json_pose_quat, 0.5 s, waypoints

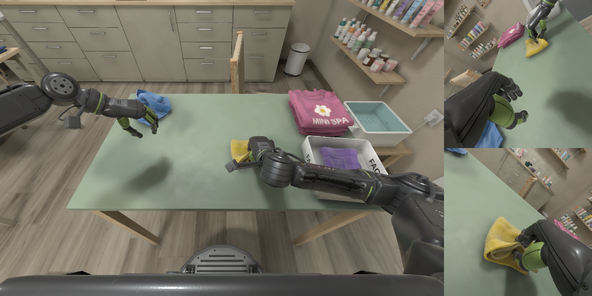R 444 -107 30, 26 1 -96, 96 2 26, 2, tips 16 42 122, 21 60 126, 3 59 126, -13 53 122, -28 55 109. L 480 249 116, 5 -13 -99, -35 92 -14, 31, tips 15 -24 124, 21 -70 125, 4 -70 125, -12 -71 122, -27 -72 109. Base. Head 0 52. Camera 96 1 522, 62 0 -79, 0 -100 0
{"right": {"position": [0.444, -0.107, 0.030], "rotation": [0.093, 0.695, 0.706, 0.095], "gripper": 0.002, "thumb": [0.016, 0.042, 0.122], "index": [0.021, 0.060, 0.126], "middle": [0.003, 0.059, 0.126], "ring": [-0.013, 0.053, 0.122], "little": [-0.028, 0.055, 0.109]}, "left": {"position": [0.480, 0.249, 0.116], "rotation": [0.013, -0.182, 0.981, -0.071], "gripper": 0.031, "thumb": [0.015, -0.024, 0.124], "index": [0.021, -0.070, 0.125], "middle": [0.004, -0.070, 0.125], "ring": [-0.012, -0.071, 0.122], "little": [-0.027, -0.072, 0.109]}, "base": [0.000, 0.000, 0.000], "head": [-0.001, 0.906]}

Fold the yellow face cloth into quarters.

{"right": {"rotation": [0.093, 0.695, 0.707, 0.095], "gripper": 0.000, "thumb": [0.019, 0.063, 0.112], "index": [0.020, 0.044, 0.120], "middle": [0.004, 0.049, 0.122], "ring": [-0.013, 0.052, 0.122], "little": [-0.028, 0.054, 0.109]}, "left": {"thumb": [0.015, -0.023, 0.124], "little": [-0.027, -0.073, 0.109]}}
